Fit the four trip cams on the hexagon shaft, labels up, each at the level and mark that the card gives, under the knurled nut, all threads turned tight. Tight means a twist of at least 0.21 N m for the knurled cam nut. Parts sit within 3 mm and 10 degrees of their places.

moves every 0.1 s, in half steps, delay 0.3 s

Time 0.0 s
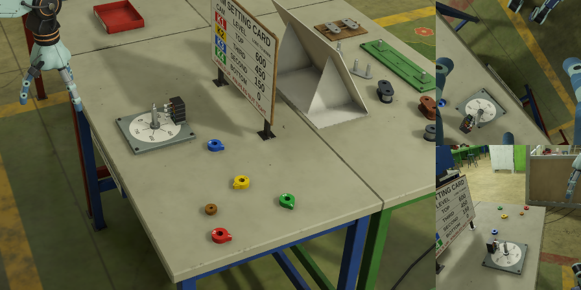C537 R403715585501600500425500566142t500418647i571541647m429541647e341633526

hold
B503498499
B512493496
B523485492
B534478488
B542473485
B548470483
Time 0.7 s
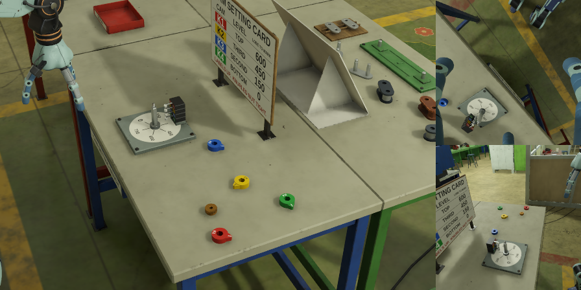C537 R411715586501600500426501567142t500418647i571541647m429541647e347633527

B551467481
B550467482
B548469483
B542473485
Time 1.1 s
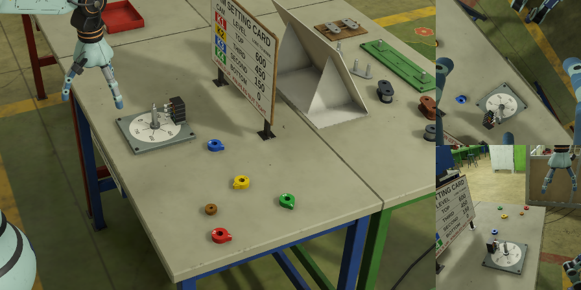C537 R435715589501600500429500571142t500418647i571541647m429541647e371633533

B534478487
B524485491
B513492495
hold
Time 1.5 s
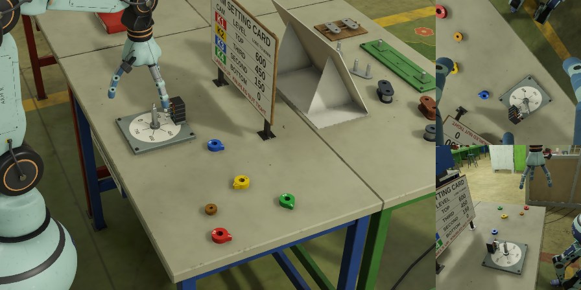C537 R461715590500600500433500574142t500418647i571541647m429541647e393633538

hold
hold
hold
hold
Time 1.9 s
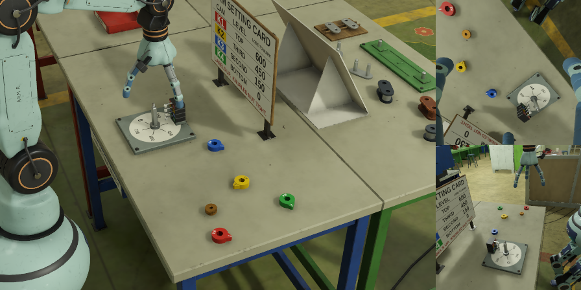C537 R464715590501600500433500575142t500418647i571541647m429541647e397633538

hold
hold
R517514496500498500500t500504500i496498500m504498500
R541530492500496500500t500512500i490494500m510494500
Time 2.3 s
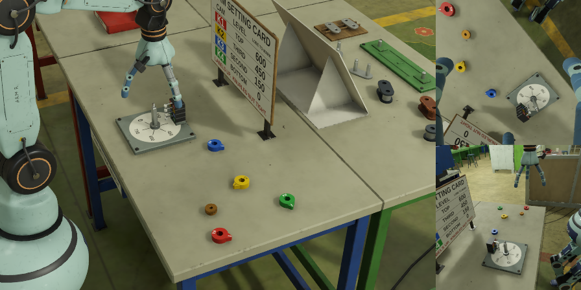C537 R465715590501600500433500575142t500418647i571541647m429541647e397633538

R568550487500490502500i490494500m510494500
R586566483500486500500t500510499i491495499m509495499
R597574480500482498500t500506500i491495500m509495500
R601578479500480498500t500505500i490495500m510495500
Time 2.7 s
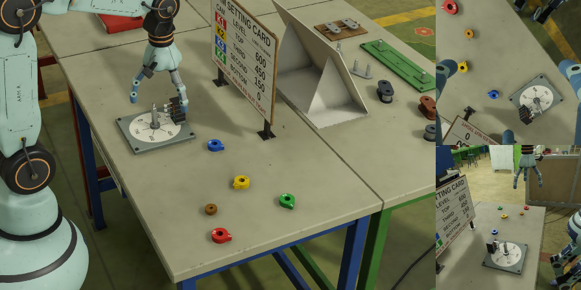C537 R473721588500600500430500572127t500428647i562536647m438536647e403634543

R601578479500478498500t500505500i490494500m510494500
R601578479500478498500t500507500i490494500m510494500
R603578479500478498500t500508500i490494500m510494500
R603578479500478498500t500508500i490494500m510494500
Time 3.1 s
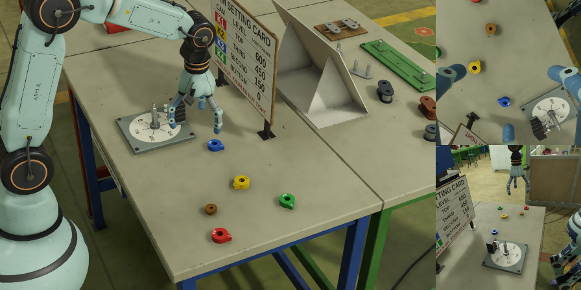C537 R497740583499600500419499559103t500437647i550529647m450529647e422640551

R603580479500478496500t500508500i490494500m510494500
R603580479500478496500t500508500i490494500m510494500
R603578481500478498500t500509500i496497500m504497500
R601580481500478498500t500510500i495497500m505497500
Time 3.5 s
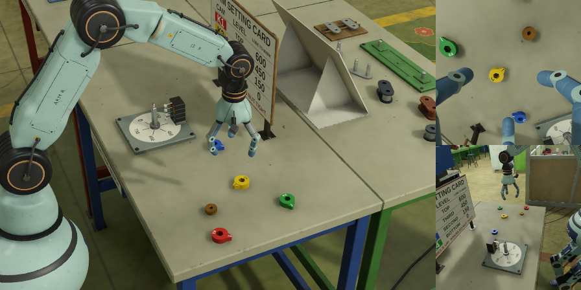C537 R517756579499600500411499546081t500445647i539523647m461523647e444653555

R597580480500480496500t500512500
R589576481500484496500t500502500i494497499m506497499
R566560487500490498500t500509498i486492496m514492496
R543542493500494498500t500503499i497498499m503498499
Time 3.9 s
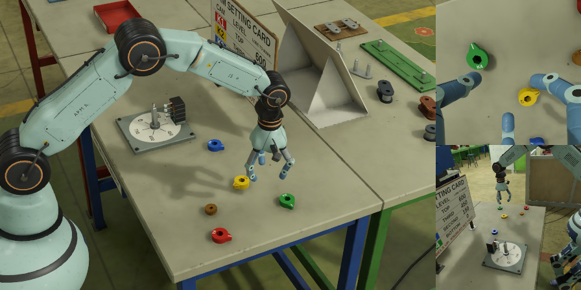C537 R539773574499600500405499531063t500457647i533519647m467519647e464672556

R521520496t500511498i492496498m508496498
R506506499t500500501i508505502m492505502
hold
hold
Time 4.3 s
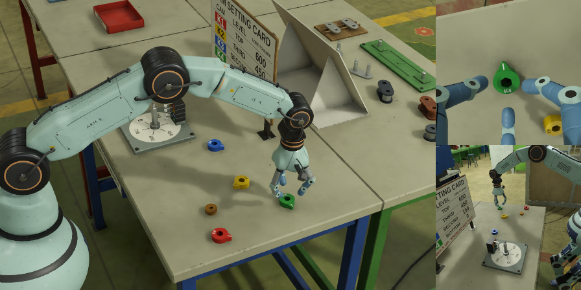C537 R549783571499600500403499526044t500466645i524514645m476514645e472685555

R502508500500504498500
R502516500502510498500
R500524500
R500528500500504500500t500506500i495497500m505497500
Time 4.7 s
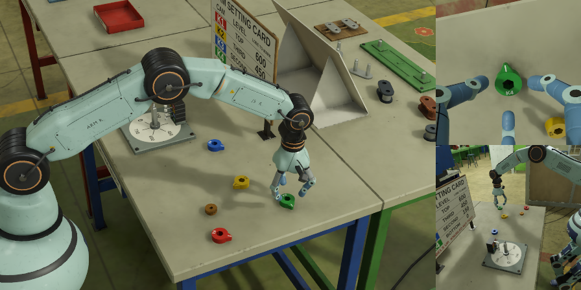C537 R550784571500600500404500527057t500463647i532518647m468518647e472685555

R500524500t500502500i497498500m503498500
R502516500t500509497i488493496m512493496
R500508500t500505500i496497500m504497500
Ri497498501m503498501
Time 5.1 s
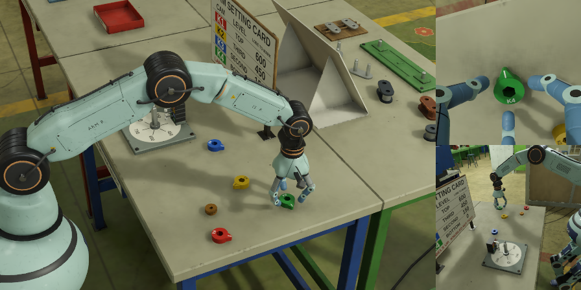C537 R550789571500600500405500531051t500467647i529517647m471517647e473687556

Rt500499502i503502502m497502502
Rt500507498i489494497m511494497
R500498500500502500500t500517493i478488489m522488489
R500478502500504500500t500523490i471484484m529484484
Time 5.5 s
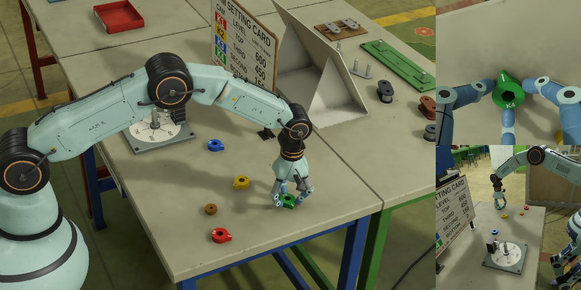C537 R550790572500600500405500531042t500471647i525514647m475514647e473688556

R493456507498508500500t500520491i474486486m525486486
R469438525498518500500t500519492i476486487m524486487
R445432546500532502500t500518492i477487487m523487487
R424440566500550502500i477487488m523487488
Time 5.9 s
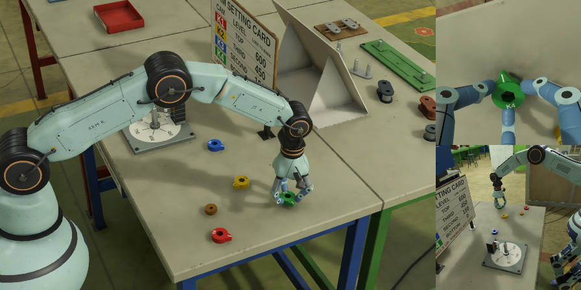C537 R549786572501600500406501534036t500474646i522513646m478513646e472685556

R411454577500564502500t500517493i478487489m522487489
R407466580500574502500
R405472582500584502500
R402476584500586502500
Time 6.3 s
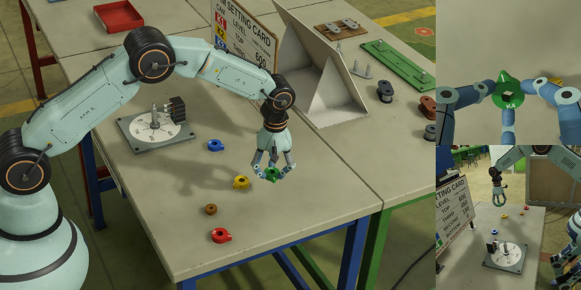C537 R534773586501600500424501565036t500474646i522513646m478513646e460670561

R404478584500586502500t500516493i479488489m521488489
R404478584500586502500
R402478584500586502500
R403480582500586502500
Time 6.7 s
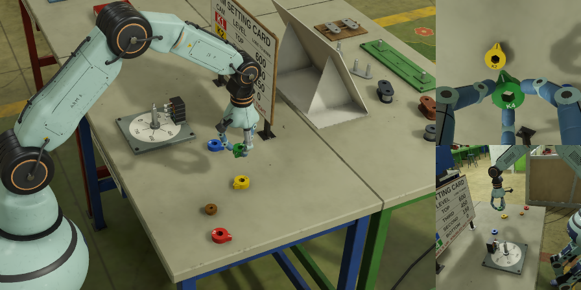C537 R513767604501600500479500598036t500474646i523513646m478513646e447660568

R404480584500586502500
R404484584500586502500
R404486584500586500500
R402492584500584500500
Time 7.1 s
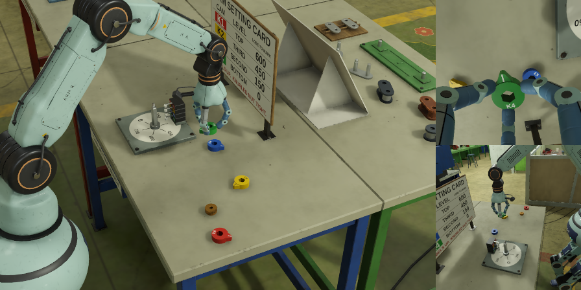C537 R492762623500600499543500590036t500474646i523513646m478513646e436655573

R402496584502578502500
R407500582502566502500
R413502575500552500500
R433502559500536500500
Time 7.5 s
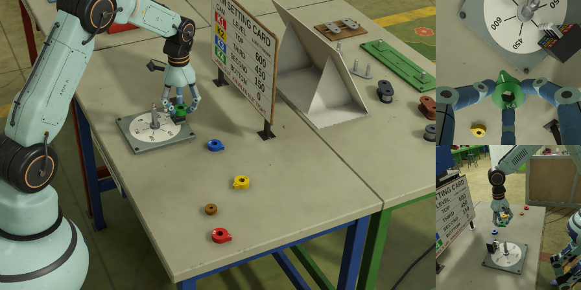C537 R470760642500600499588500547036t500474646i523513646m478513646e427654580

R456502539502522502500
R480502518502510502500
hold
R500500500
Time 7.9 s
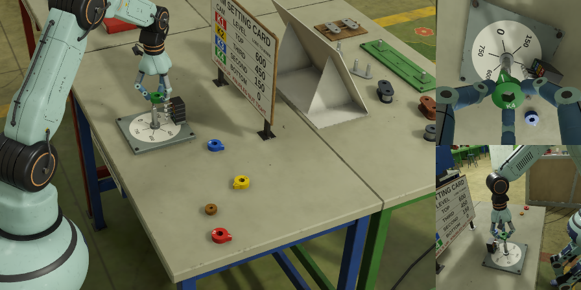C537 R455761656500600499598500519036t500474646i523513646m478513646e422656587

hold
R500502500
R498508498
R498516496502500500500
R498522496
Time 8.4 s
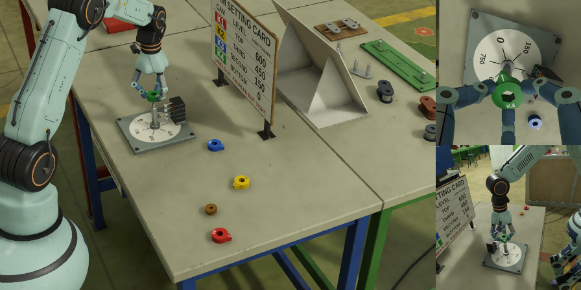C537 R455761656500600500598500518036t500474646i523513646m478513646e422656587

R500526498
R500524500
R500522500
R500518500
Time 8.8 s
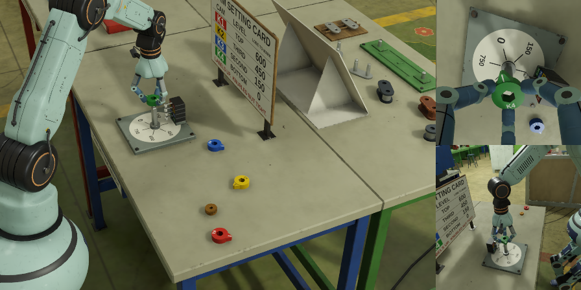C537 R454766655500600501598500518036t500474646i523513646m478513646e423657588

R500516500
R500526500
R500536500
R500540500
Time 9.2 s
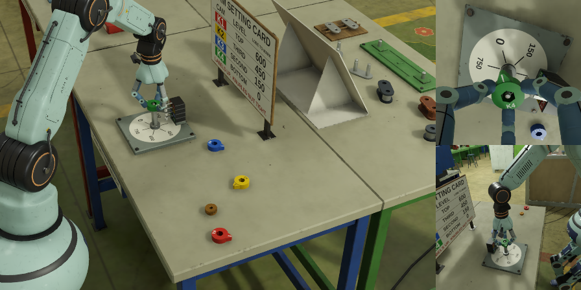C537 R454770655500600501598500518036t500474646i523512646m478513646e423659589

R500540500
R500538500
R500536500i478488489m521487489
R500526498
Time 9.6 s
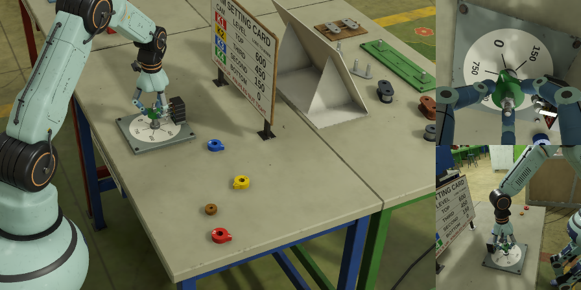C537 R454780655499600500598500519036t500474646i523512646m478513646e425662592

R500514498
hold
R500502500
hold
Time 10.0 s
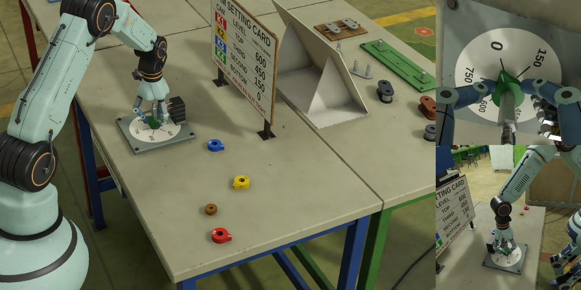C537 R454784655500600501598500519036t500474646i523512646m478513646e426665595

hold
R500500500t500513495i483491492m516490492
Rt500504499i494497498m506496498
Rt500499500i501500500m499500500
Rt500497500i503502500m497502500
R500500500t500495500i504502500m496502500
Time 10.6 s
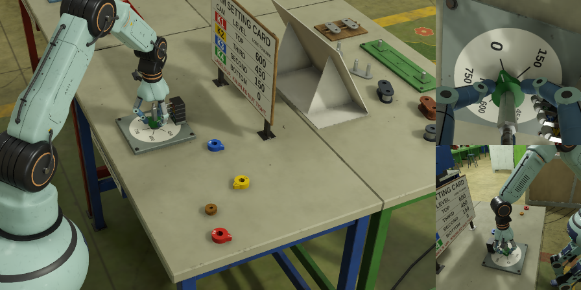C537 R454784655500600501598500519037t500473646i523513646m477513646e426665595

Ri503502500m497502500
Rt500502500i499500500m500501500
R500484500498500498500t500502500i499500500
R500464500m500500501
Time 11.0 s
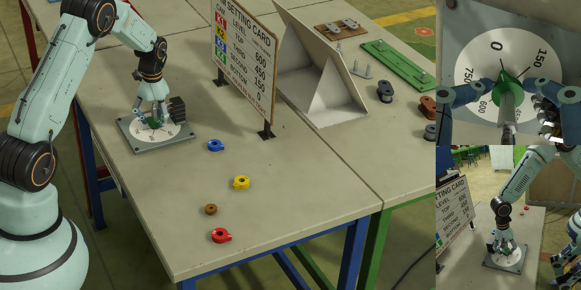C537 R454784655500600501598500519045t500468646i527515646m474515646e426665595

R500436500
R500412500t500496501i503502501m497502501
R504414498t500493501i506504501m494503500
R513434495
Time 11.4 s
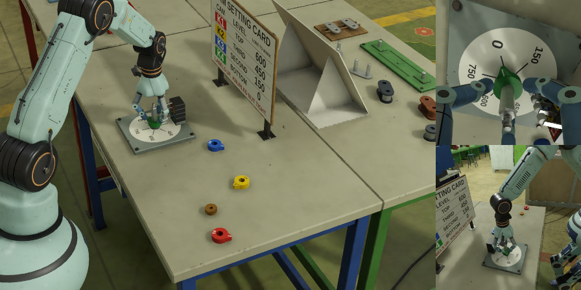C537 R454774655501600500598499519044t500470646i526514646m474515647e424661592

R536466484498504500500t500496500
R566492471500506500500
R589516459500506502500
R601532455500506500500
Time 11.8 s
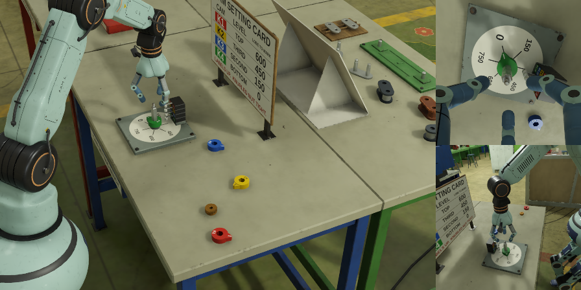C537 R460762653501600500599499517057t500463647i531518647m468518647e423656586

R606542453500506500500
R604546453500508500500
R597550454500508498500
R591552460500506498500
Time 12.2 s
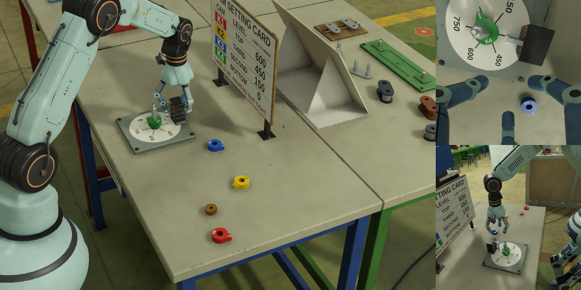C537 R479767644500600500599500513057t500463647i531518647m468518647e433660584

R568544469500504498500
R542534480498504498500
R521520490
hold
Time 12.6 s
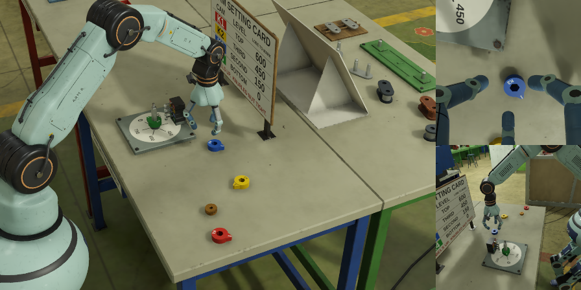C537 R498778635500600500600500508057t500463647i531518647m468518647e445669584

hold
hold
hold
R498510500502500500500
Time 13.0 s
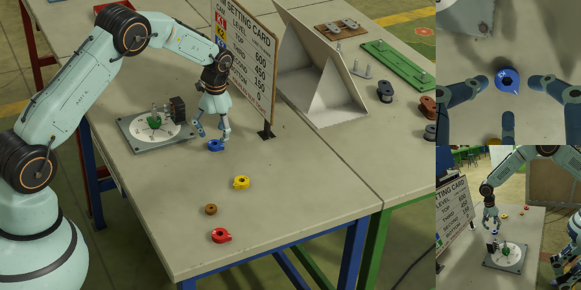C537 R501781633500600499600500507057t500463647i531518647m468518647e447671584

R496522500502502500500
R496532500
R496536500t500506500i494497500m505497500
R498532500t500503499i497498499m503499499
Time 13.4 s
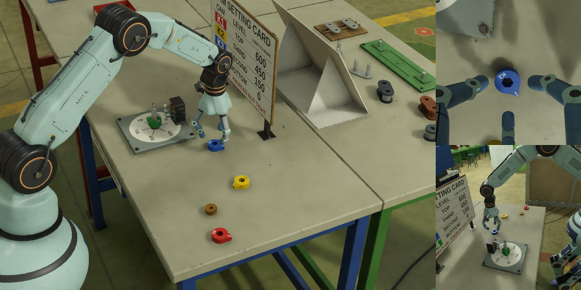C537 R501783633500600500600500506057t500463647i531518647m468518647e447671584

R500522500t500510497i487493496m512493496
R500512500t500505500i495497500m504498500
Rt500503501
Rt500498501i501500501m499501501
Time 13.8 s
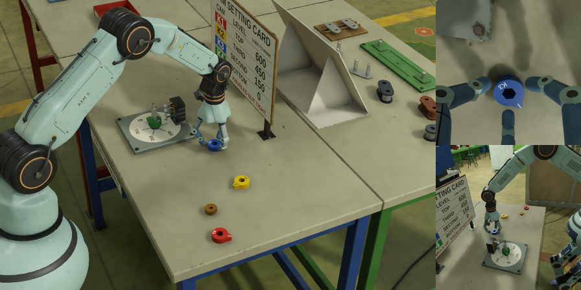C537 R500790633500600500600500506047t500468646i526515646m473516646e449675586

Rt500507497i489494495m511494496
R500498500t500519493i477487488m523487489
R500480500500496502500t500523490i473484484m528484485
R496456502500490502500t500521491i474485486m526485486
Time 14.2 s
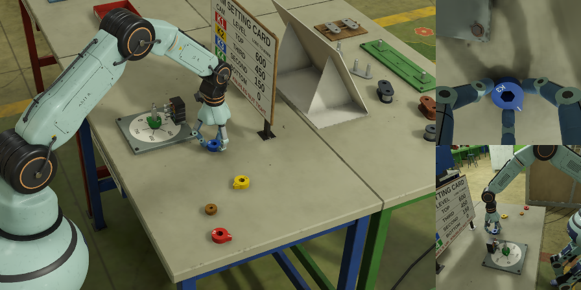C537 R500790633500600500600500506039t500471646i523513646m476514646e449675586

R485438506500474500500
R473428511500456500500
R458430520500438500500
R447438524500426500500m525486486
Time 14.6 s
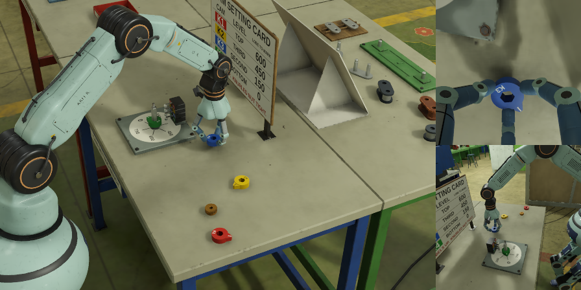C537 R499782634500600500599500516036t500473646i521512645m477513645e446670584

R439450528500420502500
R434456529500416502500
R430464533500416500500t500520492i476486486m525486487
R428472534500416500500
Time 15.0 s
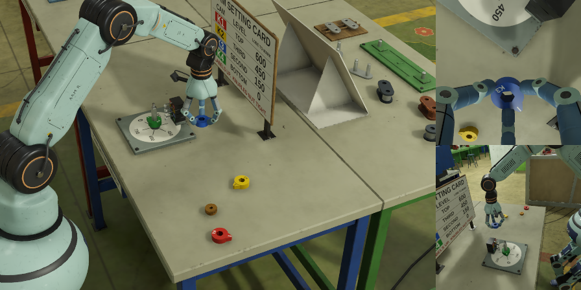C537 R488768639500600500576500565036t500473646i521512645m477513645e437662583

R426480534500416502500
R424488534500418502500
R424494534500426500500t500519492i476487487m524487488
R426498532500436500500t500518492i477487488m523487488
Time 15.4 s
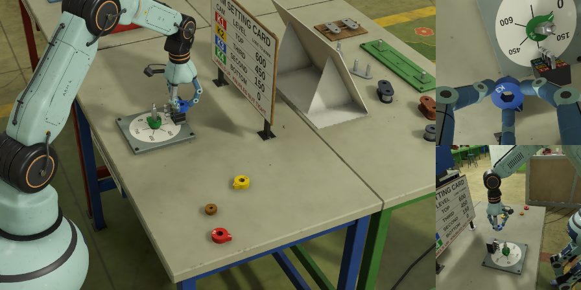C537 R471761647500600500521500598036t500473646i521512645m477513645e429657583

R441500526500454502500
R460502520500472502500i478487488
R481502510500486500500m522487488
hold
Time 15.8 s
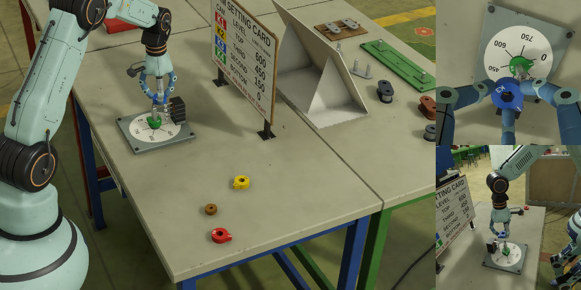C537 R456761654500600499473501596036t500473646i521512646m477513645e422655586

R500500500502500502500
hold
hold
R502508502500502500500
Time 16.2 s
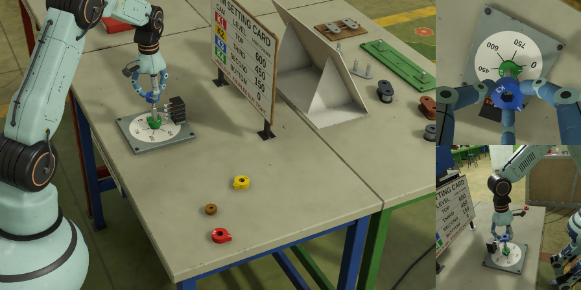C537 R453761655500600500467500594036t500473646i521512645m477513645e421655586

R504518502500504498500
R504524502
R500524500
R500522500
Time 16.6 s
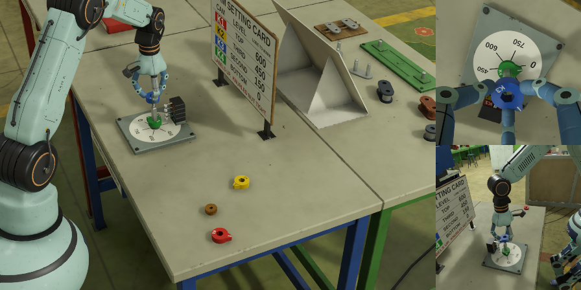C537 R454763655500600500469500595036t500473646i521512645m477513645e422656587

R500520500
R500518500
R500518500
R500526500
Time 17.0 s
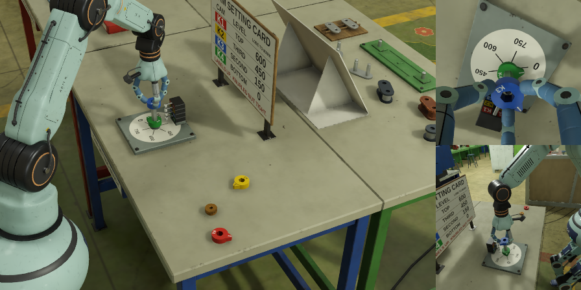C537 R454768655500600500469500595036t500473646i521512645m477513645e423658589

R500536500
R500540500
R500540498
R500528500
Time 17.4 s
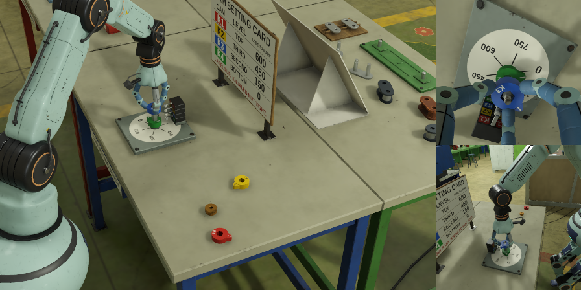C537 R454775656500600500469500595036t500473646i521512646m477513645e424660591

R500514500
hold
Rm523488488
hold
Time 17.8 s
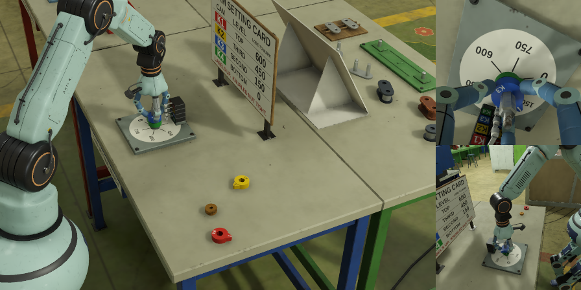C537 R454780656500600500469500595036t500473646i521512646m477513645e425663593

hold
Rt500509497i488493495m512493495
Rt500499500i499500500m500499500
Rt500498500i502501500m498501500
R500500500t500496500i503502500m497502500
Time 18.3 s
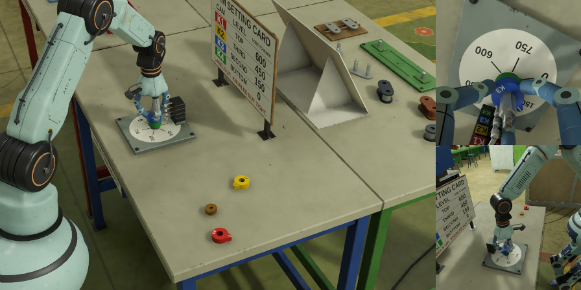C537 R454780656500600500469500595036t500473646i522512646m477513645e425663593

Rt500496500i503502500m497502500
Rt500497500
R500496500t500501500m500500501
R500476500
